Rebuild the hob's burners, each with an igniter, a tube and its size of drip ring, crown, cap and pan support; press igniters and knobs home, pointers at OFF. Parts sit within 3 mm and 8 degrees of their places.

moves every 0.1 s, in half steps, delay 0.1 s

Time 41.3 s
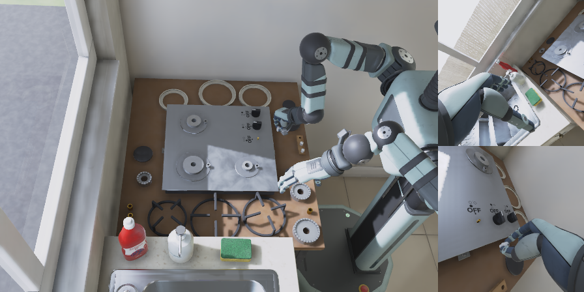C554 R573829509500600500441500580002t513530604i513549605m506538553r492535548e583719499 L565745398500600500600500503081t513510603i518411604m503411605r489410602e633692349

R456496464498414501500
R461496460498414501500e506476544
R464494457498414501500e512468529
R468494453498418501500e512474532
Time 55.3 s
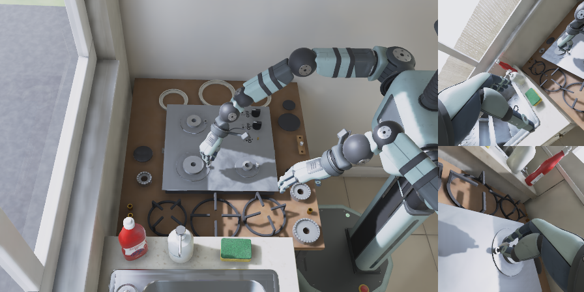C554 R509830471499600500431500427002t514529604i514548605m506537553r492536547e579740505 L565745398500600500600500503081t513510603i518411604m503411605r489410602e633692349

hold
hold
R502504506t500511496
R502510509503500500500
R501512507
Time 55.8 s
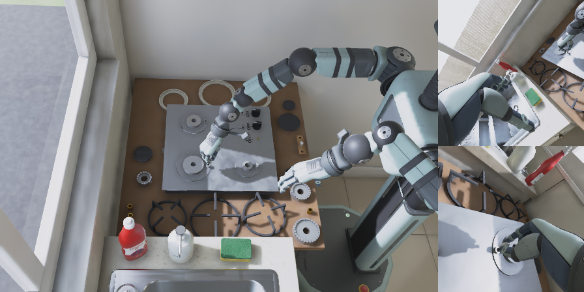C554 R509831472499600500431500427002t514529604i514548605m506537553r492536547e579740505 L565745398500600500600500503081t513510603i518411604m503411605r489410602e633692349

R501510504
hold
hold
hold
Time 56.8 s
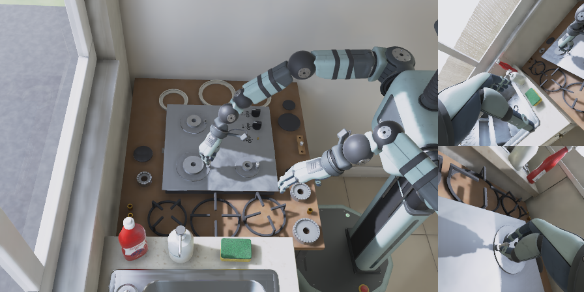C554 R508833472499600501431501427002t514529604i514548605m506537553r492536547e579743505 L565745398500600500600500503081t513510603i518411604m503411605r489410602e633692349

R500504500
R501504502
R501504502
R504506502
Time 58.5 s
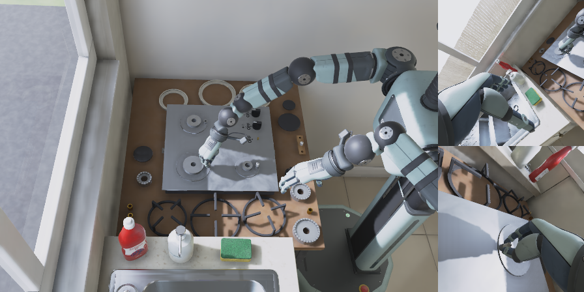C554 R508837472498600501432499427000t509530603i514547605m506537553r492536547e579749505 L566745397499600500600501503081t513510603i518411604m503411605r489410602e633692349

hold
hold
R503514510t504513496i502487495
R503510510t501500500i500500501
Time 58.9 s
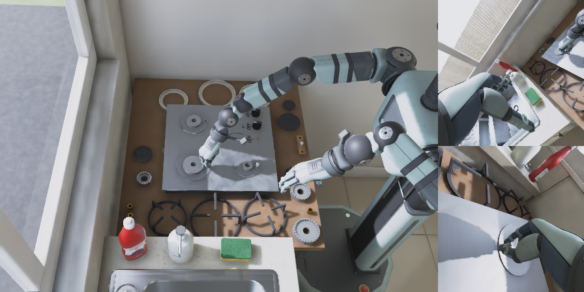C554 R508837472498600501431499427000t508530603i515546605m506537553r492536547e579749504 L566745397499600500600501503081t513510603i518411604m503411605r489410602e633692349

R503510510t500499500i499501500
R505508509i499500499
Rt500499500i500499499
R504494507t500499500i500499499
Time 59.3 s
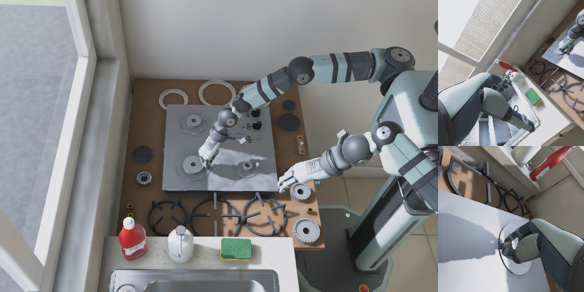C554 R508838472499600501431500427003t508529603i515550606m506537553r492536547e579748505 L565745398500600500600500503081t513510603i518411604m503411605r489410602e633692349

R504476507t500495500i499503499
R509460508t502491500i498508499m500499504r500499504
R530458514500496500500t503493501i498508499m500499506r500498505
R556470523500490500500t503495501m500499507r500498507
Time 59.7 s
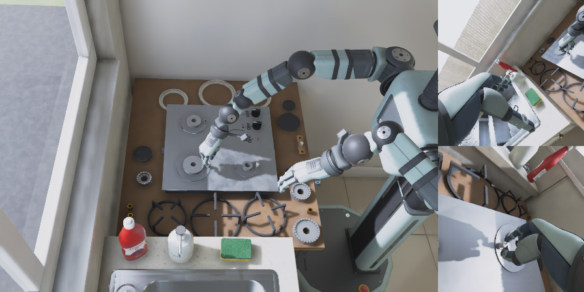C554 R509833473499600502431500427011t509523603i514555605m506537555r492535549e579743505 L565745398500600500600500503081t513510603i518411604m503411605r489410602e633692349

R585484535500484500500t502498501i499502501m500500505
R604494542500480500500t502499500m500500504r500500503
R614498548499476498500r500500502
R615500546500472497500t501500500i500499500
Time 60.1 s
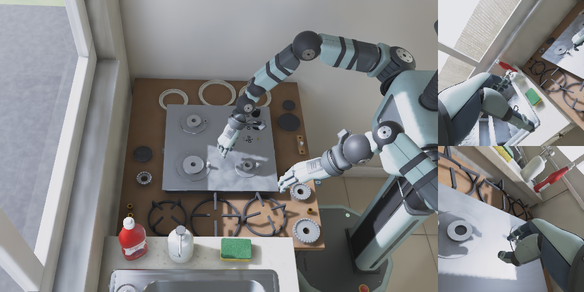C554 R528830481498600502441500419016t512520604i512560606m506536561r492534554e580727511 L566745398500600500600500503081t513510603i518411604m503411605r489410602e633692349

R617500548500468497500
R617498548499466498500
R615498546500466500500
R615500546502468499500
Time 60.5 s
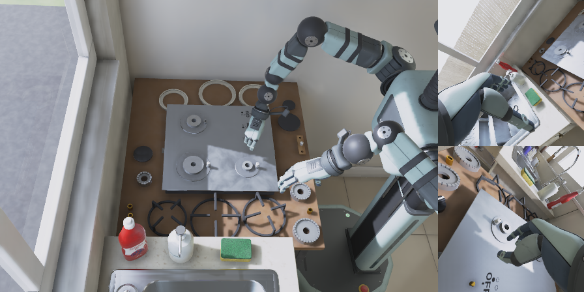C554 R552830491499600501461501408015t512520604i512559606m506536562r492534555e583719518 L565745398500600500600500503081t513510603i518411604m503411605r489410602e633692349

R615500546500468497500
R615500546499468498500
R615500546500468500500
R614502548500472500500
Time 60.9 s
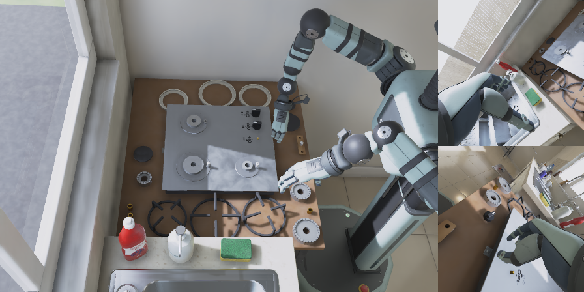C554 R577830501499600501484501401015t512520604i512559606m506536562r492534555e585717523 L565745398500600500600500503081t513510603i518411604m503411605r489410602e633692349

R609514544500476497500
R593528539502480499500
R563538525500486500500
R532544512500492500500
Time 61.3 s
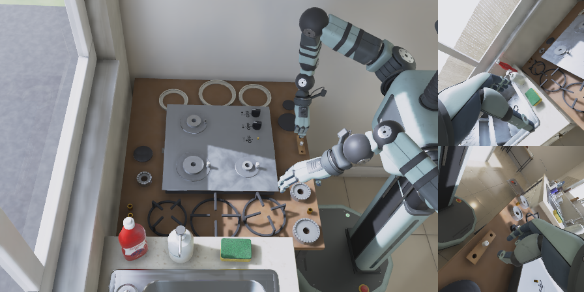C554 R598834510500600502500502400015t512520604i512559606m506536562r492534555e586720529 L566745398500600500600500503081t513510603i518411604m503411605r489410602e633692349

R511534504
R503518500
R502508499
R502504499
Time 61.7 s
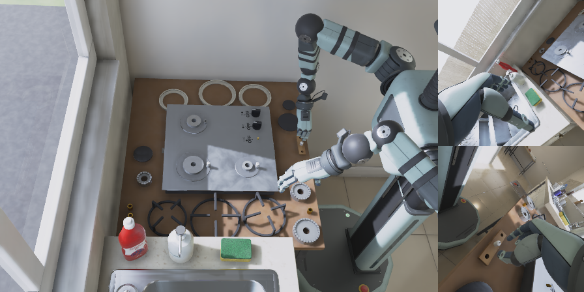C554 R600840511500600501503501400015t512520604i512559606m506536562r492534555e585728532 L565745398500600500600500503081t513510603i518411604m503411605r489410602e633692349

hold
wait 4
R502500499
hold
hold
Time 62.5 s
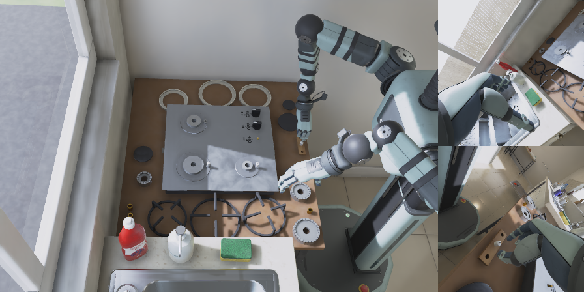C554 R600841510500600502503502400015t512520604i512559606m506536562r492534555e584729532 L565745398500600500600500503081t513510603i518411604m503411605r489410602e633692349

hold
R504508492497500500500
R505516485
R505524488
R502530493
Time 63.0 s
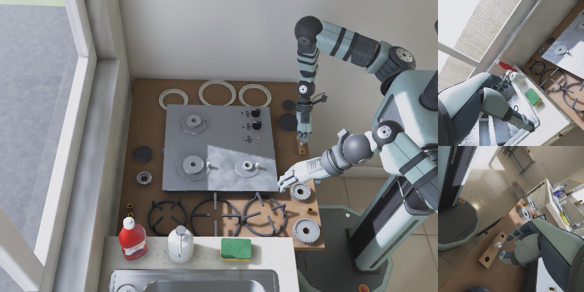C554 R601843509500600500503500400015t512520604i512559606m506536562r492534555e584731532 L565745398500600500600500503081t513510603i518411604m503411605r489410602e633692349

R502528496
R503522500498500501500
R503512500
R503504500
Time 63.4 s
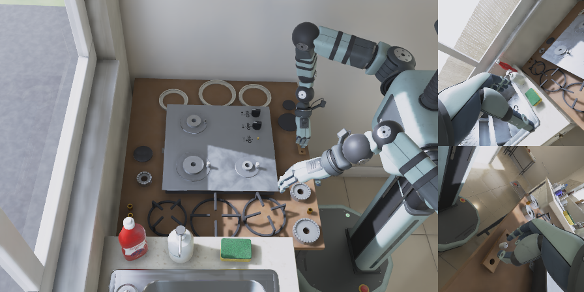C554 R601848508500600500503500400015t512520604i512559606m506536562r492534555e583737532 L565745398500600500600500503081t513510603i518411604m503411605r489410602e633692349

hold
hold
Rt500501500i500497500
Rt500505500i500494500
Ri500494500
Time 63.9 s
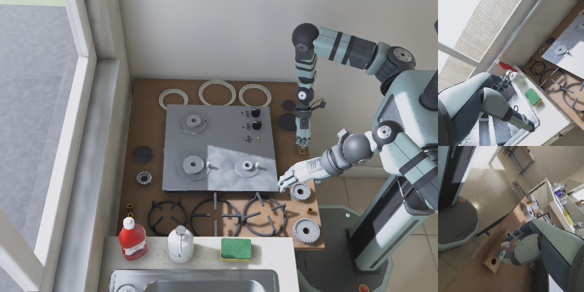C554 R601849508500600500503500400015t512520604i512559606m506536562r492534555e584738532 L565745398500600500600500503081t513510603i518411604m503411605r489410602e633692349

Ri501493500
Rt500504500i501493500
Rt500504500i501493500
Rt500504500i501493500
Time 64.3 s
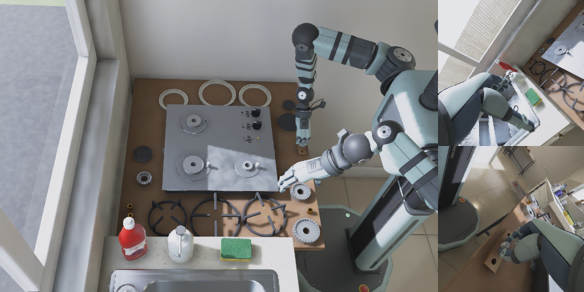C554 R601849508500600500503500400006t513525604i513551606m506536562r492534555e584738532 L565745398500600500600500503081t513510603i518411604m503411605r489410602e633692349

Ri500498499
Rt500504499i501494498
Rt501508497i502489495m500500498r500500498
Rt501512496i502487494m500500497
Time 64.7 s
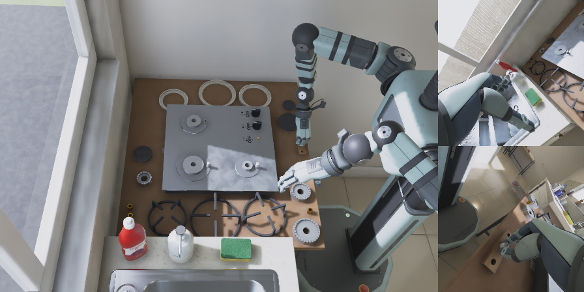C554 R601849508500600500503500400003t512526605i513548607m506536562r492534555e584738532 L565745398500600500600500503081t513510603i518411604m503411605r489410602e633692349

Rr500500497
Ri502488495m500500497
Rt501511497m500500497r500500498
Rr500500498
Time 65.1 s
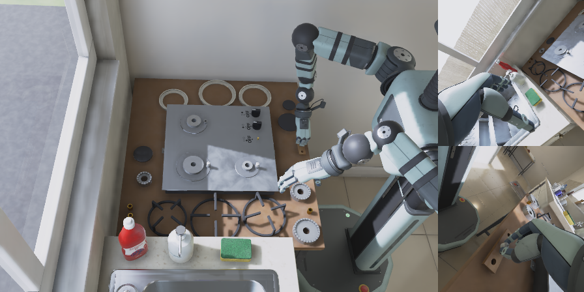C554 R601849508500600500503500400002t513527604i513547606m506536559r492534553e584738532 L565745398500600500600500503081t513510603i518411604m503411605r489410602e633692349

R501496502
R501480502m500500497r500500498
R501460502
R500440500500502500500r500500498
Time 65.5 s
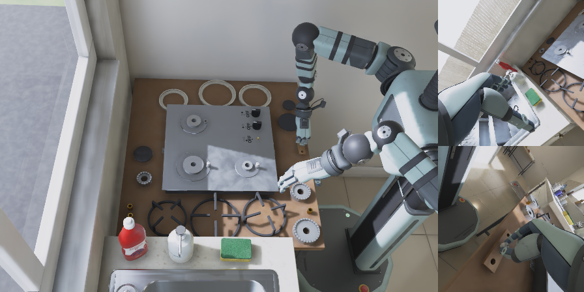C554 R601848508500600500503500400002t513527604i513547606m506536556r492534551e584736532 L565745398500600500600500503081t513510603i518411604m503411605r489410602e633692349

R493428501500508500500m500501498r500501498
R460424505500520500500
R425430511502530499500
R396454517500540497500
